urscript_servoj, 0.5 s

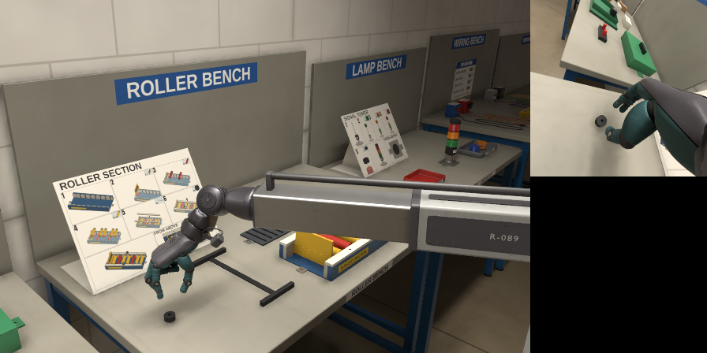R joints -26 86 293 25 -58 -44, 780 448 83, 0 -1 -100, 46 89 0, 38, tips 15 21 122, 24 74 123, 6 74 123, -9 31 79, -19 32 71. Torso joints 694. Base. Camera -13 941 704, 66 -66 -35, -70 -71 1
servoj([-0.4596, 1.5068, 0.293, 0.4278, -1.0043, -0.7676])
rq_move(152)
set_thumb([0.015, 0.021, 0.122])
set_index([0.024, 0.074, 0.123])
set_middle([0.006, 0.074, 0.123])
set_ring([-0.009, 0.031, 0.079])
set_little([-0.019, 0.032, 0.071])
set_torso([0.694])
set_base([0.000, 0.000, 0.0000])

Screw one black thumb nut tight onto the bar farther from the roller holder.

servoj([-0.4672, 1.4952, 0.300, 0.4328, -0.9916, -0.7743])
rq_move(151)
set_index([0.023, 0.074, 0.123])
set_middle([0.007, 0.074, 0.123])
set_ring([-0.009, 0.031, 0.078])
set_little([-0.018, 0.032, 0.071])
